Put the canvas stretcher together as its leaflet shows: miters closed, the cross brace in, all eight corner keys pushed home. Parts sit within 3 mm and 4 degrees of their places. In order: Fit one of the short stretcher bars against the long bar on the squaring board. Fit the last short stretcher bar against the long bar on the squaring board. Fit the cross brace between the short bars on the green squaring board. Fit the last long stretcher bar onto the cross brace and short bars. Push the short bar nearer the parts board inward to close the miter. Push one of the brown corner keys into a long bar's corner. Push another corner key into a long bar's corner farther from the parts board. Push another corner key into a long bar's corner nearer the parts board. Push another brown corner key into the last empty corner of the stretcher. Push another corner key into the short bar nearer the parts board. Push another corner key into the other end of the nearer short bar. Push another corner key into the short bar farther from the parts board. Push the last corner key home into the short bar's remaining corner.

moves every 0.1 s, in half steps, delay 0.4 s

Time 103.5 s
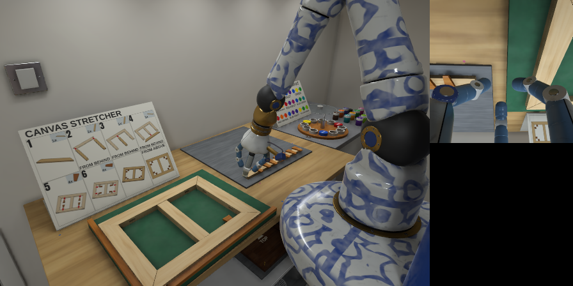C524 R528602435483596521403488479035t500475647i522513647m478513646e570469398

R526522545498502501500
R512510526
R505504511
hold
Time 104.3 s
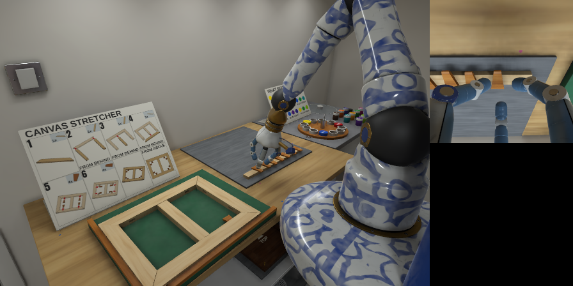C524 R542611459482596521403486481035t500475647i522513647m478513646e586481417

R489538473498500501500
R496526491e420508491
R501514502e448506494
R497506502e481504501
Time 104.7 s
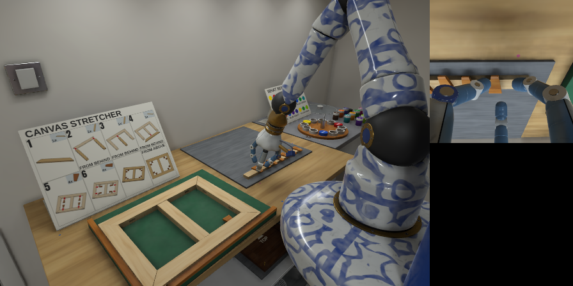C524 R542614456482596521403486481035t500475647i522513647m478513646e582481416

R494502506e511506509
R492500510e530506516
R491498511e534508516
R492498510e531508513
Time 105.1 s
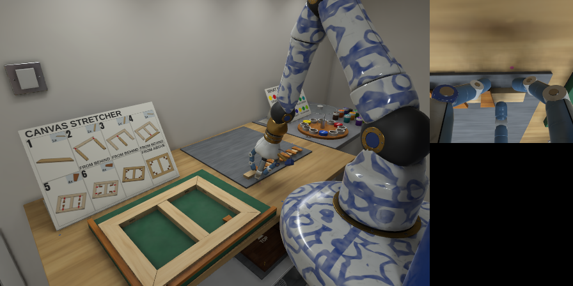C524 R541619454482596521403486481035t500475647i522513647m478513646e565482415

Re517506508
R499498503
R502486499
R504480502501498497500
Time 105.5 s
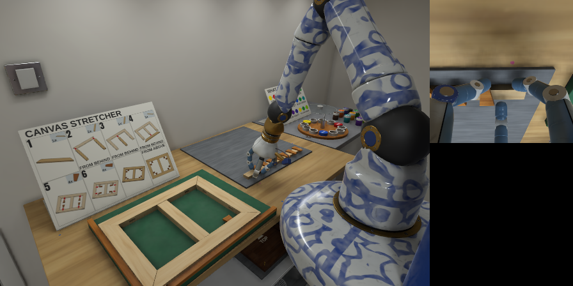C524 R539619456482596521403486481035t500475647i522513647m478513646e569483417

R500484522492500488500
R491490544479500480500
R483496562471502478500
R478504565472502480500
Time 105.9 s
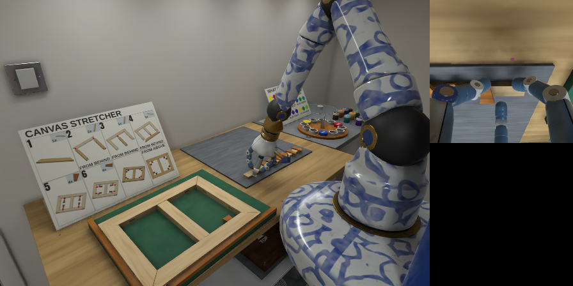C524 R539617457482596521403486481035t500475647i522513647m478513646e574483418

R484506542484502487500
R496504515494500494500
hold
hold
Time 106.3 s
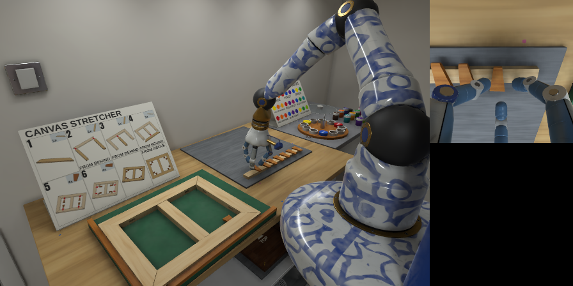C524 R537616466496600505402497483035t500475647i522513647m478513646e588494428

R500506500503502501500
R500510500503504501500
R500512500
R500514500
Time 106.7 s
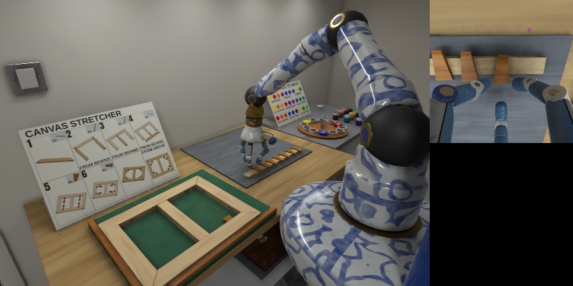C524 R536616469500600499401500483035t500475647i522513647m478513646e586501433

R500510500
R501504502
hold
R500500500
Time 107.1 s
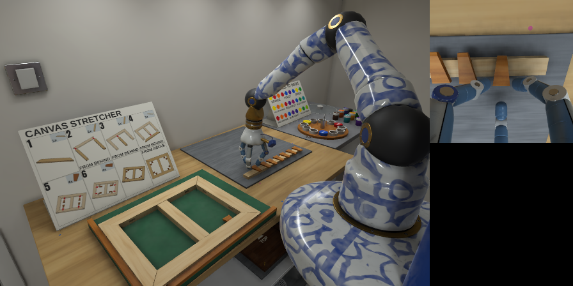C524 R536619469500600500401500485035t500475647i522513647m478513646e585501433

Rt500503500i498499500m502499500
Rt500508500i493496500m507496500
Rt500502500i498499500m501499500
Rt500503498i495497498m504498498
Rt500502498
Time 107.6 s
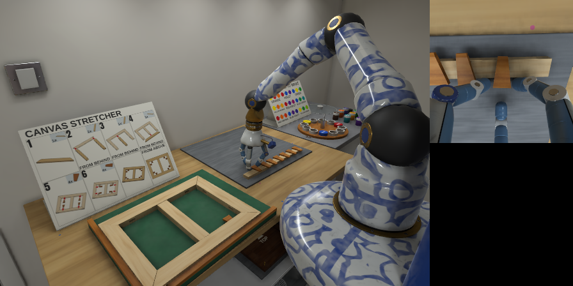C524 R536620469500600500401500485035t500475647i522513647m478513646e584502433

Rt500505499i495496498m504498499
Ri496496499
Ri497496499
hold
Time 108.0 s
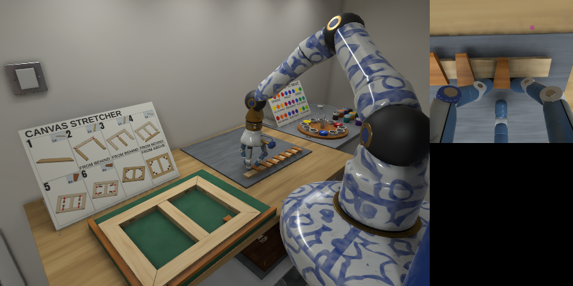C524 R536620469500600500401500485027t500478646i519511647m481510646e584502433

hold
R498484501
R496468498
R486456483505500504500
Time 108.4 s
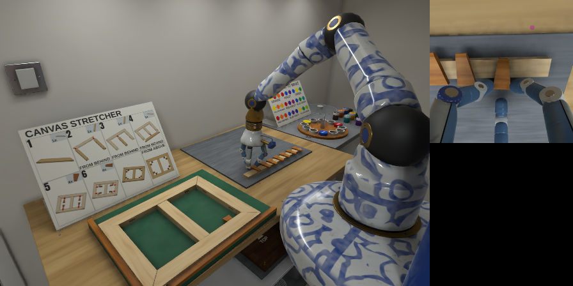C524 R536620469500600500401500485023t500480647i518512647m485509645e584502433

R473452460511498509500
R457452432519498514500
R444460412521498517500
R436468401518498517500
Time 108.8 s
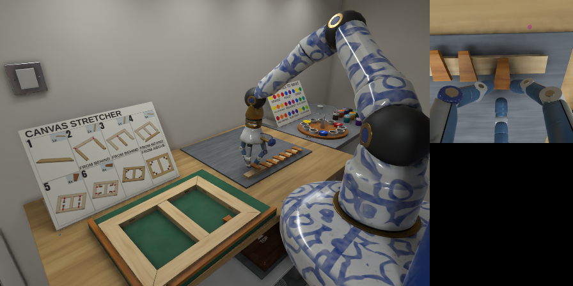C524 R535616469500600501401500485023t500480647i518512647m485508645e585500432

R435474399513496516500e440440427
R434480397506496513500e442456435
R435488399501496512500e442470442
R432494399497496509500i497494498e443480451
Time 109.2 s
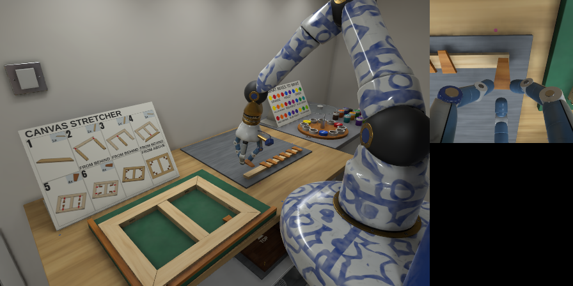C524 R526607457490599514402493483023t500480647i518512647m485508645e580484420

R432496399496496508500e450490461
R433500400492496506500e455496472
R431502400491496504500e455504479
R430504402491496501500e456510488
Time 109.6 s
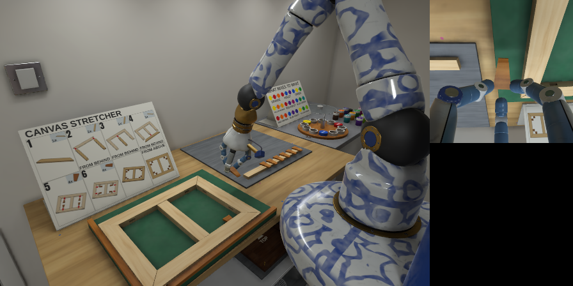C524 R511602436480596521403484480023t500480647i518512647m485508645e566474405

R430504402490496499500
R431506404489496495500
R433510407490496492500
R433516410490496485500
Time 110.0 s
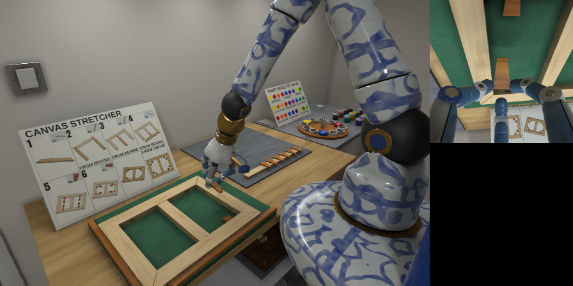C524 R496601414475595517405479478023t500480647i518511647m485508645e555472397

R435520413488496479500
R436524418489498476500
R443528425491498475500e421578504
R464530450493498483500
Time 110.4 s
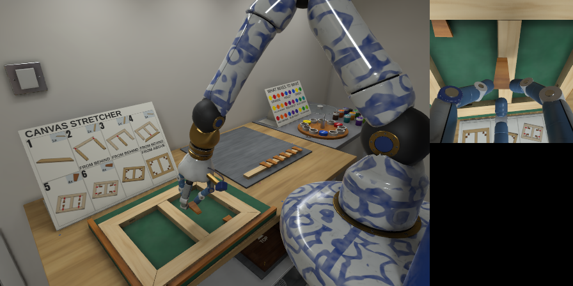C524 R480603393478597510405481477023t500480647i518511647m485508645e543478397

R483528478497500492500
R496516493
R499504498
R500498500498500501500
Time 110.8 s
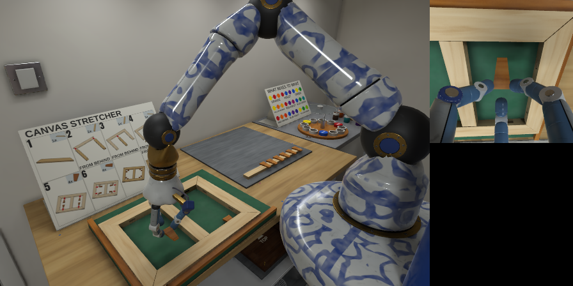C524 R467609374497600502403497476023t500480647i518511647m485508645e526493398

hold
hold
R500516500
R499528498501502497500
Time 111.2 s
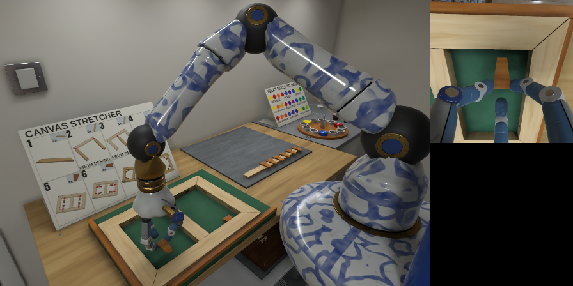C524 R465613371500600501403501476023t500480647i518511647m485508645e522498398

R501528497
R503520498
R507512496
R504506495
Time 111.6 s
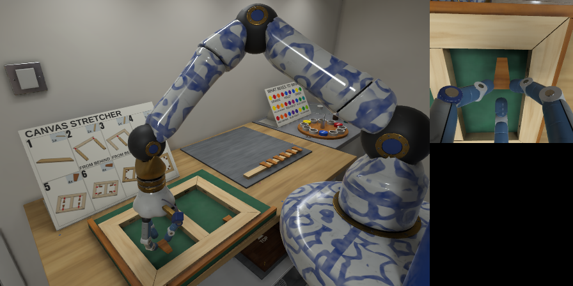C524 R465614371500600500403500476023t500480647i518511647m485508645e521498398

R504502495
R505502497
R503502498
R503502498
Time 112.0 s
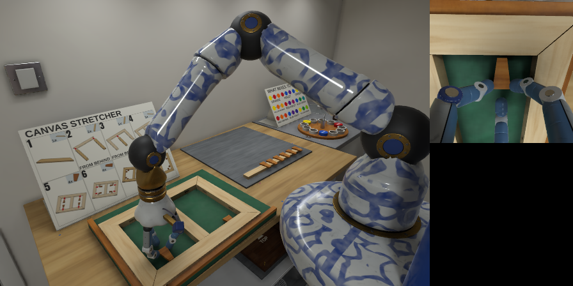C524 R466618370501600501403502477023t500480647i518511647m485508645e519501397

R504502495
R506498494
hold
hold
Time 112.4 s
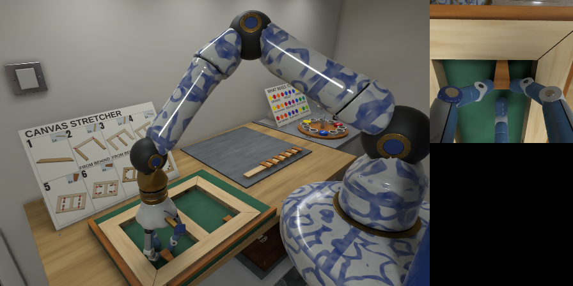C524 R466619370501600501403501477023t500480647i518511647m485508645e519501397

R500500500
hold
R502500499
R507500496500506500500
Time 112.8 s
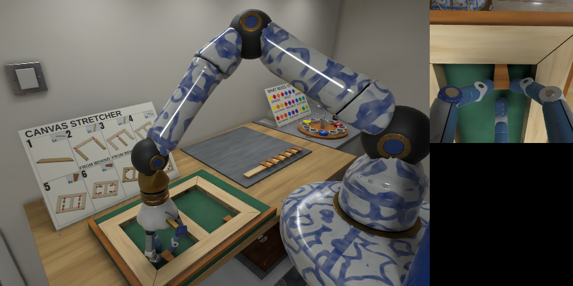C524 R467619369501600501403501477023t500480647i518511647m485508645e519500396

R511498491500510500500
R511498488500508500500
R511500488
R507500493
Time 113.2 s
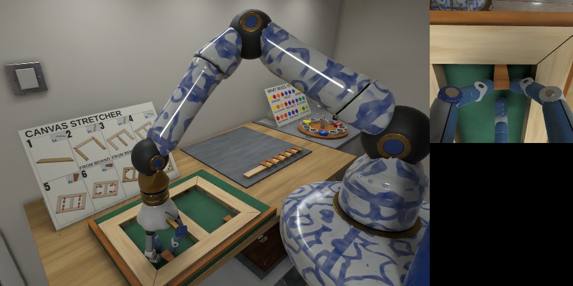C524 R467619369501600501403501477023t500480647i518511647m485508645e519500396

R505500497
hold
hold
Rt500503499i498497499
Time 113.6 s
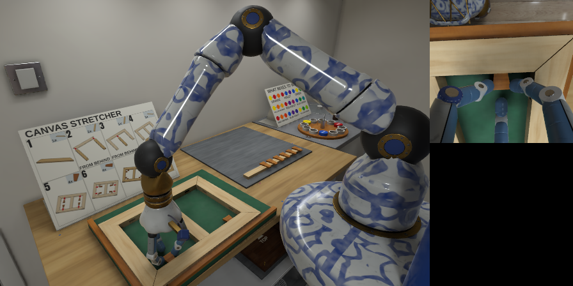C524 R469619366501600501402501482023t500480647i518511647m485508645e519499395

Rt500501500i499499500
Rt500499500i501500500
Rt500499500i501500500m499501500
Rt500498500i502501500m498501500
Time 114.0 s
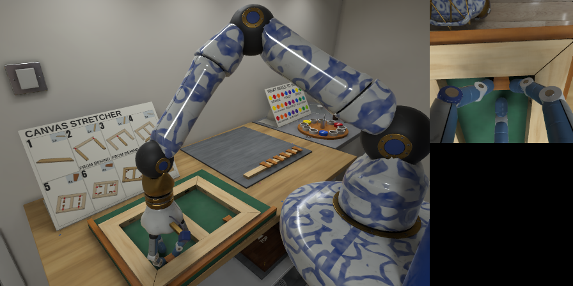C524 R470619366501600501402501482023t500480647i518511647m485508645e519498394

Rt500498500i502501500m497502500
Rm498501500
Rt500499500i501500500m497501501
R500498500m497501501
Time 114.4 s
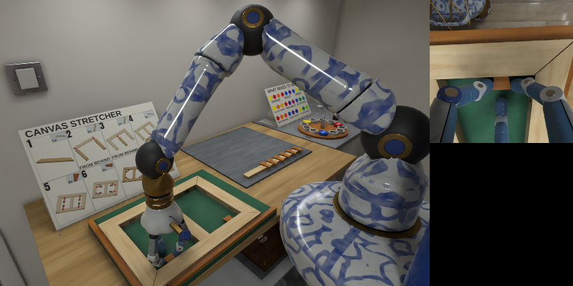C524 R470619366501600501402501482025t500478647i519512647m485509645e519498394

R500494500m497502501
R498488501
R498480501m499501501
R498472501
R499468503
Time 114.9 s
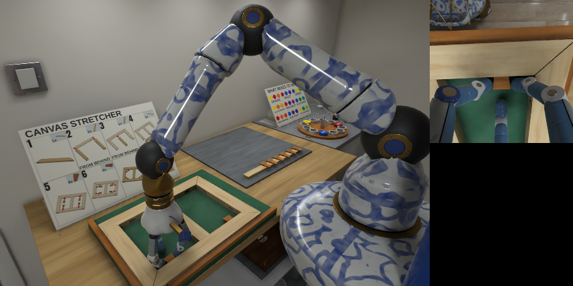C524 R470619366501600501402501482030t500476647i521512647m481510646e519498394

R504466507501500502500t500498499i501500499m499501500
R522460526503500508500e543460510
R542458549507500517500e567438511
R563468573509500525500m499500500
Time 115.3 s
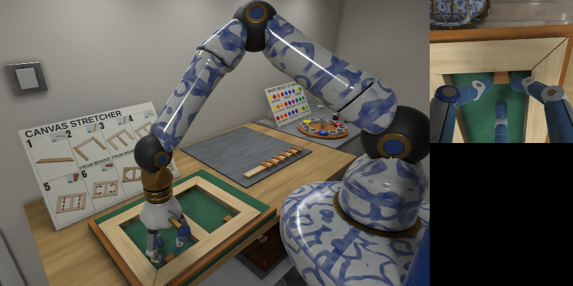C524 R470615366501600501402501482032t500476647i521512647m479512647e521496394

R575478587509500528500
R578484592509500521500
R580488595510500515500
R578494592508500509500
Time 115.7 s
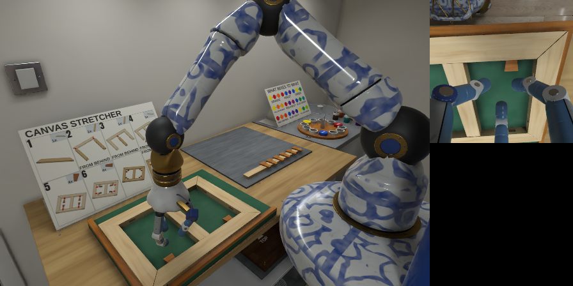C524 R474607372494600503402495482034t500475646i522512646m479513647e530487396

R577496593509502503500e550478496
R576498596512502499500e542486506
R576498596509502496500e538490511
R576498596510502493500e538496518
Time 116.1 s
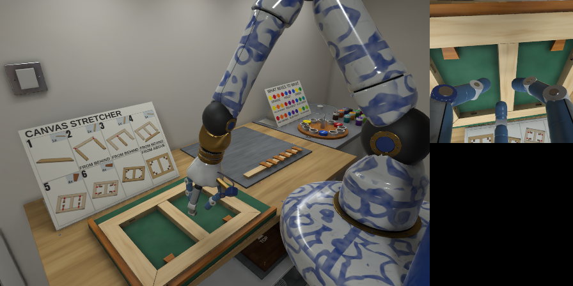C524 R490602392477597510404479481035t500474646i522512646m478512647e548472391

R573502595510502493500
R574504597508502494500
R573506595508502494500
R574510597506502494500
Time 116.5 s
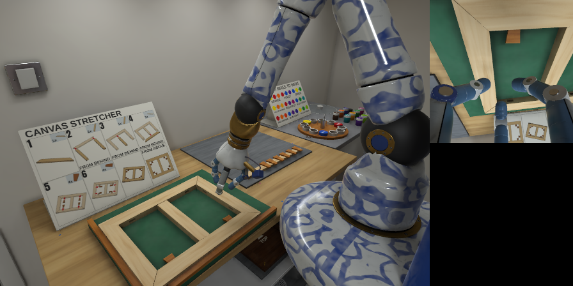C524 R507602413476596516404479480035t500474646i522512646m478512647e558469392

R572512594504502495500
R572514594
R568518592
R568520587
